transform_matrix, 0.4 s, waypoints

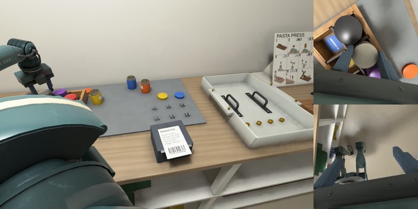R 391 -279 400, 0 0 -100, 0 -100 0, 110. L 113 808 92, -4 27 -96, 98 20 1, 51. Base. Head 45 39. Camera 90 61 455, 55 55 -63, 70 -71 0
right matrix: 1.000 0.000 0.000 0.391 0.000 -1.000 -0.001 -0.279 0.000 0.001 -1.000 0.400; gripper: 0.110
left matrix: -0.194 0.980 -0.042 0.113 0.943 0.198 0.268 0.808 0.271 0.012 -0.962 0.092; gripper: 0.051
base: 0.000 0.000 0.000
head: 0.779 0.679

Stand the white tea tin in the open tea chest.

right matrix: 1.000 0.000 0.000 0.391 0.000 -1.000 0.000 -0.279 0.000 0.000 -1.000 0.400
left matrix: -0.194 0.980 -0.042 0.114 0.942 0.198 0.271 0.808 0.274 0.013 -0.962 0.087; gripper: 0.066
